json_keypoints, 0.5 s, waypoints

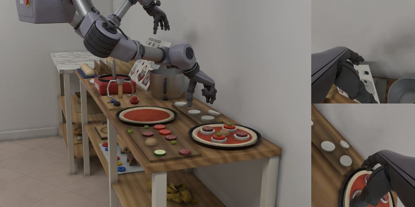R 417 -504 119, 0 0 -100, 100 1 0, 83, tips 15 -2 124, 25 95 126, 5 97 125, -11 40 66, -27 37 59. L 649 113 344, 13 -2 -99, -91 -39 -11, 96, tips 15 12 123, 26 -105 124, 5 -106 125, -16 -106 122, -40 -102 103. Base. Camera -542 -1649 512, 53 81 -26, 84 -55 0
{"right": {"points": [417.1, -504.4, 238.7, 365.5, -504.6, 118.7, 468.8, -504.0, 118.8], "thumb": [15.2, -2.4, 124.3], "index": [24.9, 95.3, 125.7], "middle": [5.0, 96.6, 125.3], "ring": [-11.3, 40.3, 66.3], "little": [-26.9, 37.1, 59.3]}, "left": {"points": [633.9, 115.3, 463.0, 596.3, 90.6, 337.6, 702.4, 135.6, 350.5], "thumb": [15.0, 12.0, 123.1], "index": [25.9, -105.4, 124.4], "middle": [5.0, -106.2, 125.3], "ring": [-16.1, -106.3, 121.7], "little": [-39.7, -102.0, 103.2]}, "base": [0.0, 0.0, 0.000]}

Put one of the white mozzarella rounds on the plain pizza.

{"right": {"points": [509.7, -446.3, 200.5, 465.9, -449.2, 80.2, 554.8, -443.1, 80.7], "thumb": [15.2, 4.2, 124.3], "index": [24.5, 91.5, 125.7], "middle": [5.0, 89.3, 125.3], "ring": [-11.3, 39.3, 66.3], "little": [-26.9, 37.1, 59.2]}, "left": {"points": [634.5, 115.6, 463.4, 596.9, 90.9, 337.9, 703.0, 135.8, 350.8]}, "base": [0.1, 0.2, 0.000]}
